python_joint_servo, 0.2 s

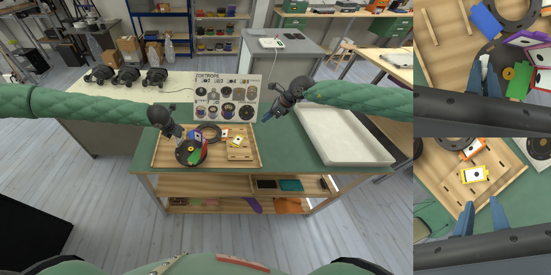R joints 84 64 -96 115 -93 56 -11, 730 -278 228, 21 36 -91, 87 -50 0, 26. L joints 91 49 -115 124 -126 54 58, 680 142 155, 37 -21 -91, -49 -87 0, 5. Torso joints 887. Base. Head 0 48. Camera 144 -2 743, 66 1 -75, 1 -100 0
right.servo_j([1.473, 1.120, -1.676, 2.003, -1.625, 0.981, -0.183])
right.gripper.move(0.026)
left.servo_j([1.589, 0.863, -1.999, 2.158, -2.198, 0.949, 1.004])
left.gripper.move(0.005)
torso.move(0.887)
base.move(0.000, 0.000, 0.000)
head.move(0.007, 0.837)

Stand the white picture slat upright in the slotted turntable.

right.servo_j([1.474, 1.120, -1.675, 2.003, -1.623, 0.983, -0.183])
left.servo_j([1.589, 0.860, -2.008, 2.153, -2.204, 0.938, 1.009])
left.gripper.move(0.000)
torso.move(0.885)
head.move(0.006, 0.835)
